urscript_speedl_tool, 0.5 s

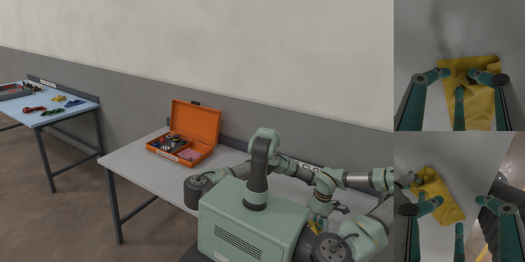R 496 826 815, -1 100 0, -80 0 -60, 70, tips 0 -43 147, 37 21 147, -37 21 147. L 569 942 950, 3 100 1, 51 0 -86, 40, tips 0 28 147, 24 -13 146, -24 -14 146. Base. Camera 966, 0 43 90, 100 -1 0

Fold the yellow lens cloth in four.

speedl(in_tool([0.000, 0.000, 0.000, 0.00, 0.00, 0.00]), a=5) # right
rq_move(130) # right
set_thumb([0.000, 0.000, 0.000]) # right
set_index([0.000, 0.000, 0.000]) # right
set_middle([0.000, 0.000, 0.000]) # right
speedl(in_tool([0.000, 0.000, 0.000, 0.00, 0.00, 0.00]), a=5) # left
rq_move(214) # left
set_thumb([0.000, -0.019, -0.006]) # left
set_index([-0.024, 0.012, -0.009]) # left
set_middle([0.023, 0.014, -0.009]) # left
set_base([0.000, 0.000, 0.000])
